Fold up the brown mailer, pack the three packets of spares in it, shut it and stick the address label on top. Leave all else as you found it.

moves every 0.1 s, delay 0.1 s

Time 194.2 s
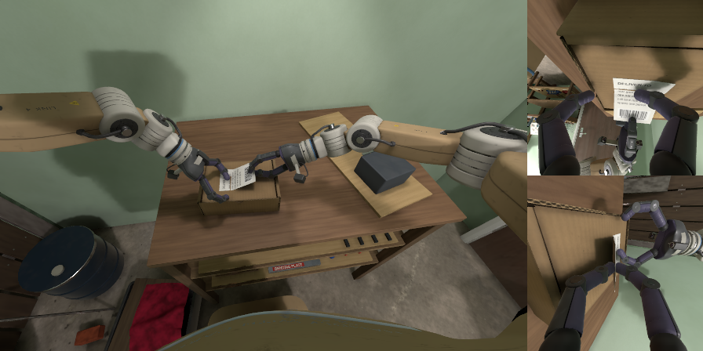C550 R491608343410542492458409496000t500493645i500505646e593559309 L473614333559581497491510599056t500535636i500462638e405533289 E491550

Lt500510504
hold
Lt500510503
hold
R499498500500500498500t500505498i500492497 Lt500509503
R499498500500500494500t500501500i500499500
R498498499501500490500t500498500i500502500
R499498499501500488500t500496500i500504500
R499498499501500485500t500491500i500509500
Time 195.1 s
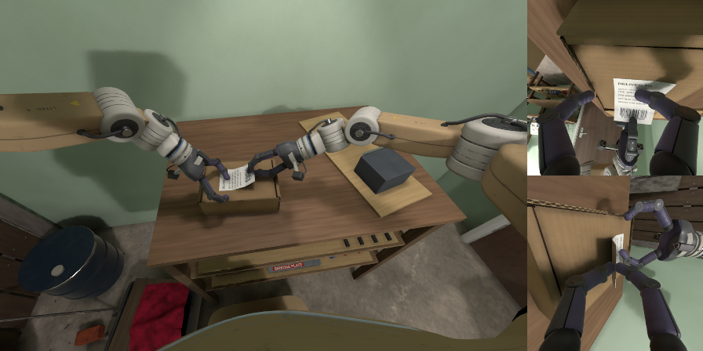C550 R491608343415553492447415495000t500491646i500507647e591554311 L473614333559581496491511599056t500535635i500462638e405533289 E491550

R500499499501500483500t500490500i500508500e483472511
R501500499501500482500t500491500 Lt500508503
R503500499502500482500
R507500500501500485500
R511501500501500490500
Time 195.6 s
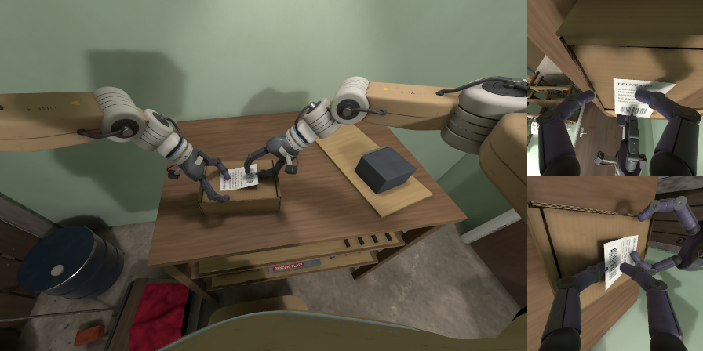C550 R492609343435575494425434493016t500482646i500515647e582541315 L474614333559581496492511599057t500536635i500462638e406533289 E491550

R514500501500501494500
R517499501t500498500
R518498501500500499500t500498500 Lt500506503
R518497500t500499500
R516495500500500501500t500503500 Lt500505503
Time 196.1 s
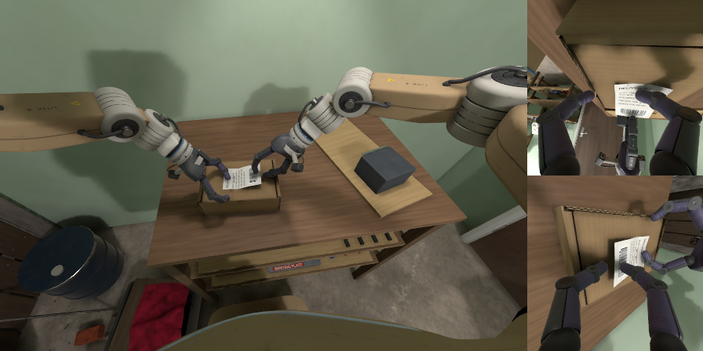C550 R498609344438579495422438493018t500481646i500515647e583539315 L473614333559581496492511599057t500536635i500462638e405533289 E491550

R517492500500500502500t500504500
R519488500500500503500 L497505496
R520485497 L497499496t500505503
R522481495 L497495496
R523477493 L498491497t500503502
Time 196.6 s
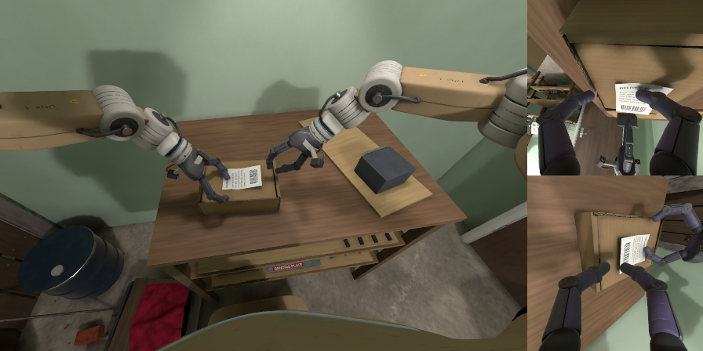C550 R509603343436577495424436493014t500485646i500515647e596537311 L473613332558581495491512599060t500539637i500462638e405532288 E491550

R518480493 L499491497
R510489495 L500494497t500499500
Lt500498500
R499499499
hold
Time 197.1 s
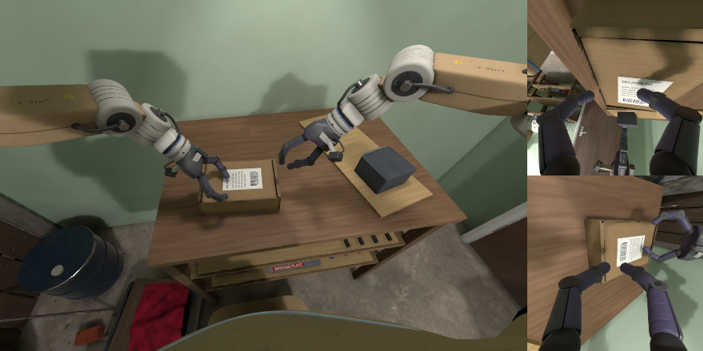C550 R515598342436577495424436493014t500485646i500515647e601534308 L473611331558581494491514599060t500539638i500462638e405531288 E491550

hold
hold
L499498498
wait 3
R517492495 L521503504t500496495i500505493
R534484492 L539508508t500495494
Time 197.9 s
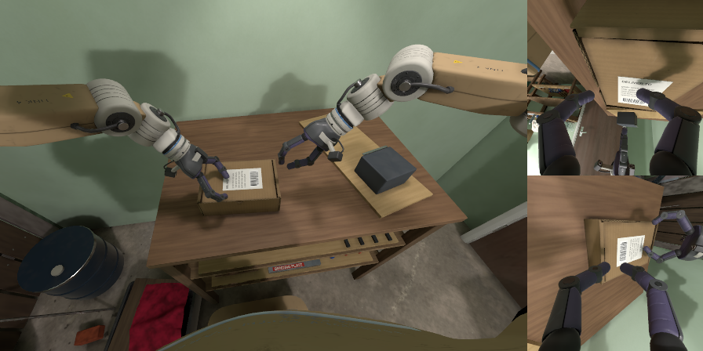C550 R517597341436577495424436493014t500485646i500515647e604534307 L476611332558581494491514599057t500537637i500464637e408531289 E491550

R543480491 L535511505i500505494
R540483491 L516511501t500498497
R522489494 L502508498i500501499
R506495497 L498505497t500500499
L499499497499500500500t500500504i500503499
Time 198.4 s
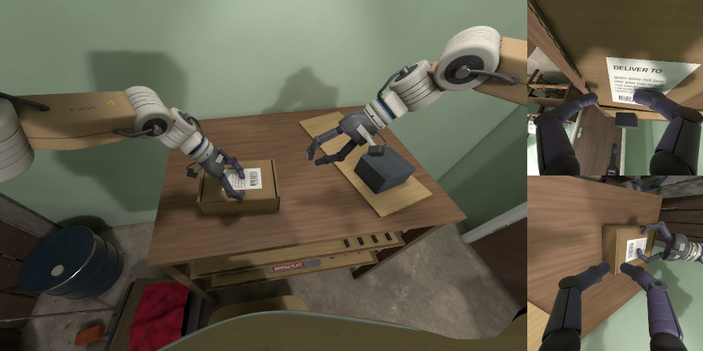C550 R532590339436576495424436493014t500485646i500515647e614531300 L485615335558581495491513599047t500533629i500469631e415535292 E491550

L502493497t500495503i500511496
L516492498t500489499i500518493
L527495500t500500498i500497501
R500498498 L523503500
L510508499
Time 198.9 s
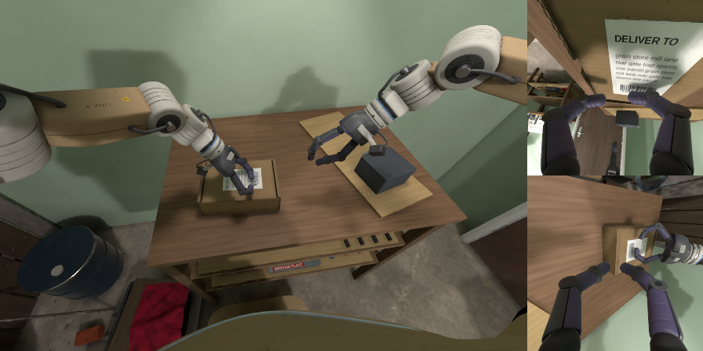C550 R532590339436577495424436493014t500485646i500515647e614531300 L493614335558581493492514599038t500529630i500474630e422535293 E491550

L502507498i500495501
L498503498
L498497498
L498492500501500501500t500502502
L499494513509500505500
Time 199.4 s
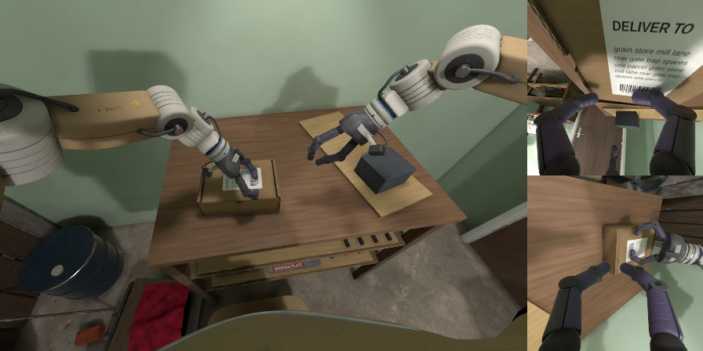C550 R532590339436577495424436493014t500485646i500515647e614531300 L494614335558582495491513599045t500531630i500469631e423536293 E491550

L499500524515500510500
L500506519512500508500
L500509506
L498508499
L497507498501500500500
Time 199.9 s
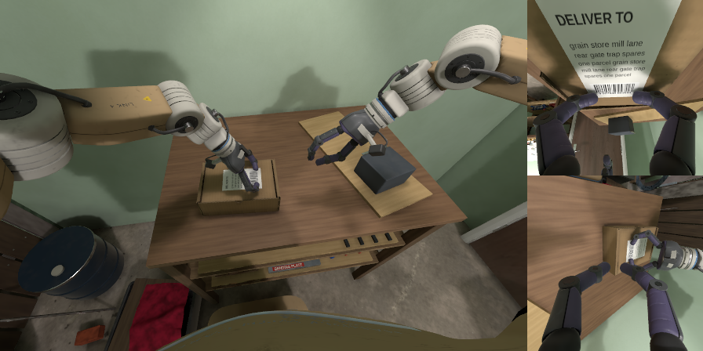C550 R532590339436577495424436493014t500485646i500515647e614531300 L494616343550586507491497600046t500532629i500469630e428534294 E491550

L497507498t500500501
L497506498
L496499498i500500502
L493493497
L480493496i500500502
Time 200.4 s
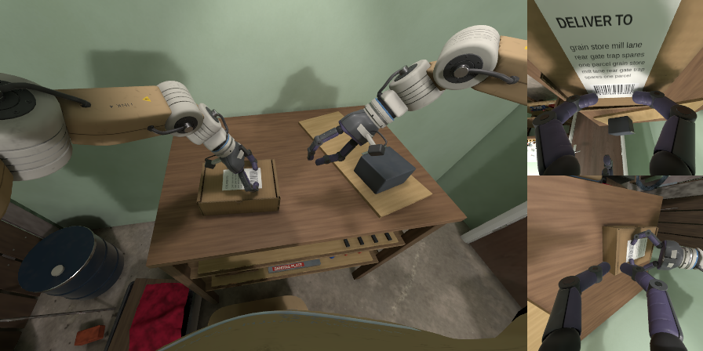C550 R532590339436577495424436493014t500485646i500515647e613531300 L493616343549587507491496600046t500531630i500469630e428534293 E491550

L469496495
L474502496i500501500
L487507497i500500499
L496508498
L497507499
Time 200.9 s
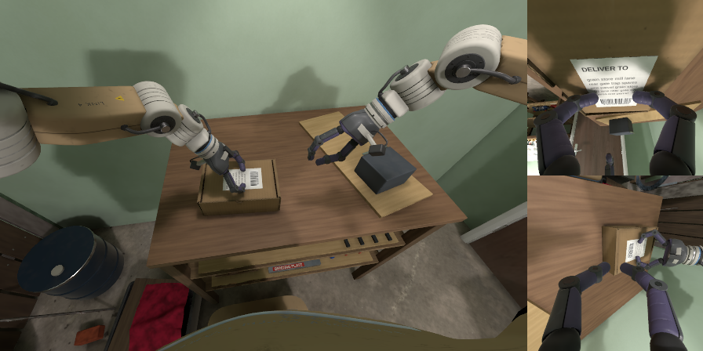C550 R532590339436577495424436493014t500485646i500515647e614531300 L484616342550586508491496600046t500531630i500469630e419533293 E491550

L497507498i500500501
L497506498i500500502
L496499498e503497499
L492493498
L481493497i500500502
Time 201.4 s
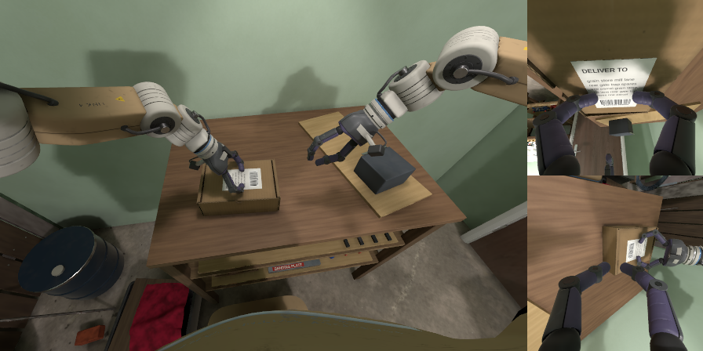C550 R532591339436577494424436493014t500485646i500515647e613531300 L483616342549587507491496600046t500532630i500469631e418532292 E491550

L470496495
L474502495i500501500
L487508497i500500499
L497508499
L498507499
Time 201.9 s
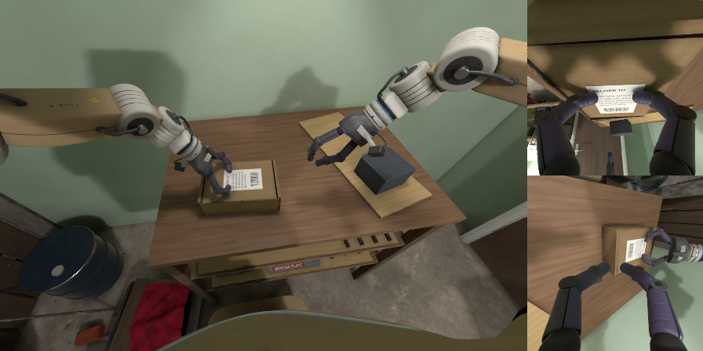C550 R532591339436577495424436493014t500485646i500515647e614531300 L474617342550586508491496600046t500531630i500469630e411532291 E491550

L498507499
hold
Li500501502
Li500501503
hold
Lt500501502
Li500501503
R498499499 Li500501504
hold
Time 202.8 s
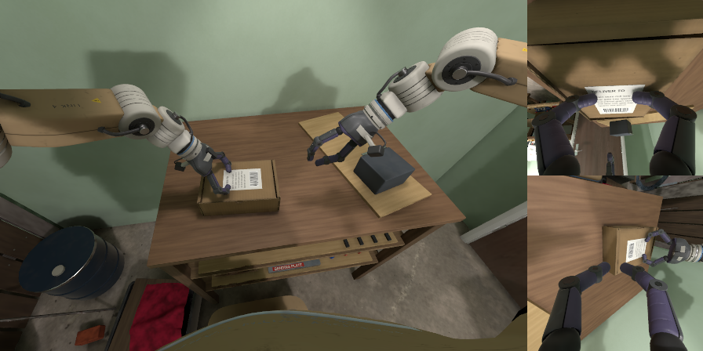C550 R532591339436577495424436493014t500485646i500515647e613531301 L474617342550586507491496600046t500531629i500468629e411532291 E491550

Lt500501502i500502504
L498507498
Lt500501502
L497504499t500507507i500495509
L497497499i500493510
L489488496t500508507i500492510
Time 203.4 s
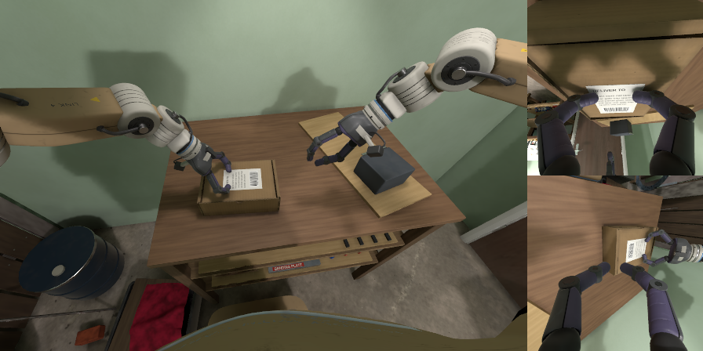C550 R532591339436577495424436493014t500485646i500515647e613531301 L473616342550587507491497600049t500535634i500469635e411531291 E491550

L478479491t500505503i500491507
L468471487t500500499i500495502
L461470483t500497497i500501496
L457472482t500498498i500503495
L455474483e471480478
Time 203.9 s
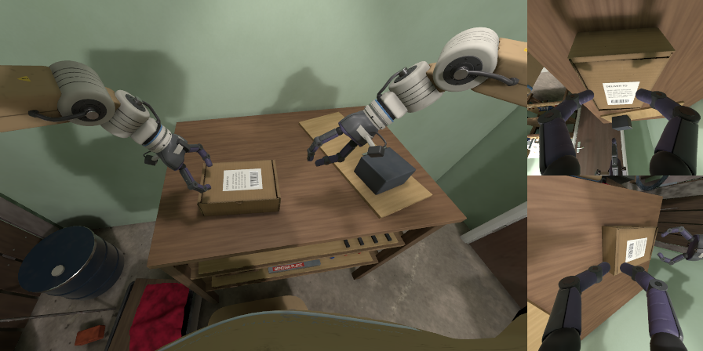C550 R532591339436577495424436493014t500485646i500515647e614531300 L457603335550586508491496599057t500536635i500463638e395522282 E491550

L454475483i500501498
L453475482t500501501
L463480486t500499500
L482490492t500499500
hold
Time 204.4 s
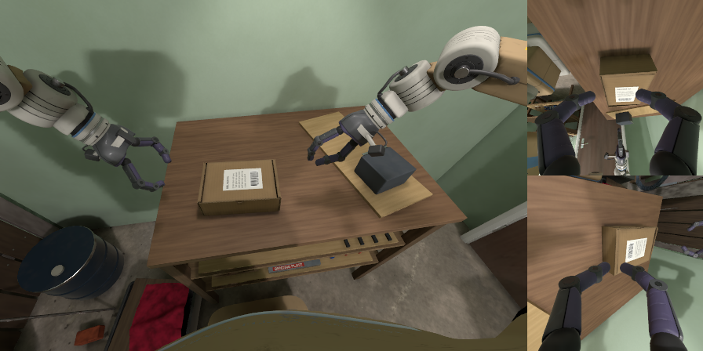C550 R532590339436577495424436493014t500485646i500515647e614531300 L438593328550586508491496600056t500536635i500464636e383514270 E491550

hold
hold
hold
hold
hold
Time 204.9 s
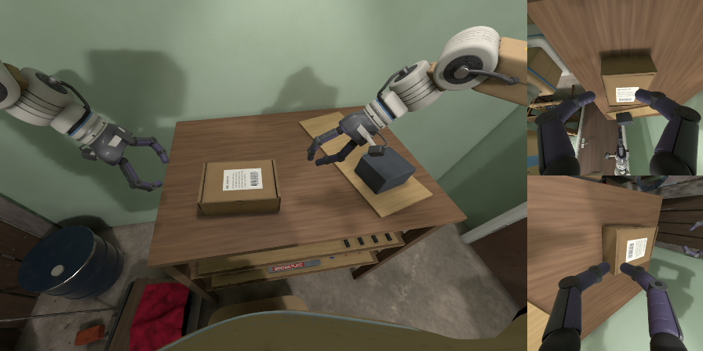C550 R532591339436577495424436493014t500485646i500515647e614531300 L438593328550587507491496600055t500536635i500464636e383514270 E491550

hold
hold
hold
hold
hold
